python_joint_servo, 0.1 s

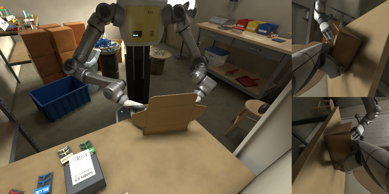R joints 25 40 -49 107 39 -29 -50, 641 -102 33, 73 12 -68, -7 99 10, 3, tips 18 46 131, 21 65 135, 6 65 135, -11 66 131. L joints 23 31 -27 102 64 -56 -75, 655 132 35, 58 -16 -80, 13 99 -11, 14, tips 17 -42 131, 24 -71 134, 6 -72 134, -11 -73 131. Torso joints 784. Base. Camera 1121 -200 618, -76 18 -63, 20 98 3
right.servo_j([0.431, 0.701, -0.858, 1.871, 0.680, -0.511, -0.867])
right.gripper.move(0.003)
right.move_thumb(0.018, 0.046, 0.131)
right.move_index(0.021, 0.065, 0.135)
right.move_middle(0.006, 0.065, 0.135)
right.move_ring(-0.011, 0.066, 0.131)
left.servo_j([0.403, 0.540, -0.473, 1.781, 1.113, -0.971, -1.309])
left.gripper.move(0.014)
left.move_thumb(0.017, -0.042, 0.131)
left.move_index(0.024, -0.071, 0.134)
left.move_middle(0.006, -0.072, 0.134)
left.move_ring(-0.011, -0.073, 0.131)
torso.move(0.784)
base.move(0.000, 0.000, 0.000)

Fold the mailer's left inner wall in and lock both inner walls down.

right.servo_j([0.405, 0.677, -0.852, 1.849, 0.630, -0.484, -0.887])
right.gripper.move(0.000)
right.move_thumb(0.022, 0.080, 0.112)
right.move_index(0.022, 0.040, 0.124)
right.move_middle(0.006, 0.056, 0.129)
right.move_ring(-0.011, 0.061, 0.129)
left.servo_j([0.407, 0.539, -0.473, 1.778, 1.116, -0.972, -1.310])
left.gripper.move(0.000)
left.move_thumb(0.017, -0.052, 0.127)
left.move_index(0.023, -0.063, 0.132)
left.move_middle(0.006, -0.068, 0.133)
left.move_ring(-0.011, -0.070, 0.131)
